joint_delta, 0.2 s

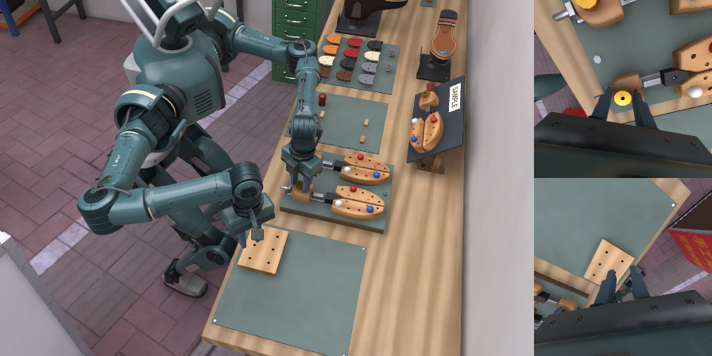R joints 120 78 -109 108 -81 99 -108, 392 -396 130, 0 0 -100, -67 -74 0, 26. L joints 94 -10 -92 67 95 -89 140, 440 -130 60, 0 0 -100, 89 -46 0, 35. Torso joints 262. Base. Camera 651 -991 1058, -23 63 -74, 94 33 -1

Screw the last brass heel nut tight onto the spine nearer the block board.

L499500500501500500512500 B500500500
